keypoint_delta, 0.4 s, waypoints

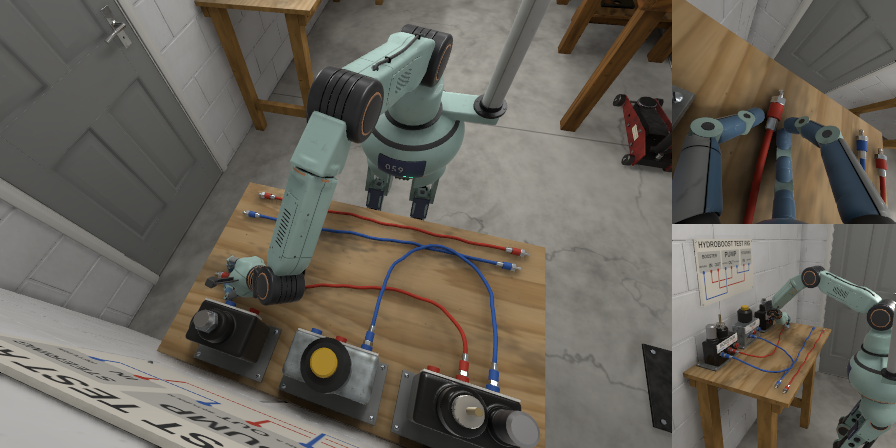R -323 730 291, -67 65 37, 38 -13 92, 18, tips 0 -34 146, 7 4 147, -8 4 147. Base. Camera 1631, -7 86 50, 100 8 0

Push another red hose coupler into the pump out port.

R500505500506498515494502485t500504501i496498500m504497500 B500500500
